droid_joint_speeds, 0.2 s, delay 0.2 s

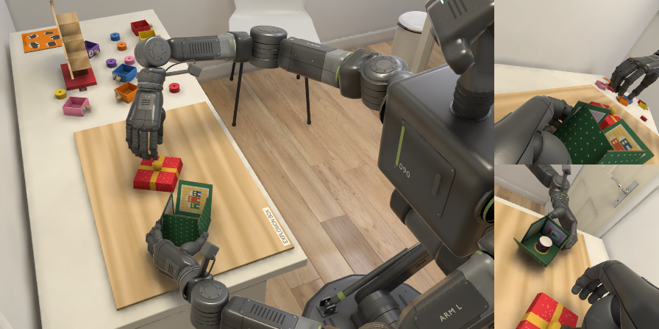R joints 82 65 -64 74 112 -77 -55, 539 -389 920, 2 3 -100, 48 88 4, 44, tips 15 17 124, 20 76 125, 4 76 126, -13 77 122, -27 79 109. L joints 62 6 -63 58 122 -39 -4, 542 -179 850, -47 -82 -34, -84 53 -10, 84, tips 13 3 124, 21 -97 125, 4 -96 125, -13 -95 121, -27 -93 107. Torso joints 215. Base. Camera 656 468 1664, -28 -67 -69, -93 37 1

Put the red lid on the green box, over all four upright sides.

[0.00, -0.01, 0.00, -0.03, 0.00, -0.02, -0.02, 0.54, 0.000, 0.000, 0.000, 0.000, 0.000, 0.000, 0.000, 0.000, 0.000, 0.000, 0.000, 0.000, 0.000, 0.000, 0.000, 0.00, 0.00, 0.00, 0.00, 0.00, 0.00, 0.00, 0.27, 0.000, 0.000, 0.000, 0.000, 0.000, 0.000, 0.000, 0.000, 0.000, 0.000, 0.000, 0.000, 0.000, 0.000, 0.000, 0.000, 0.000, 0.000, 0.00]
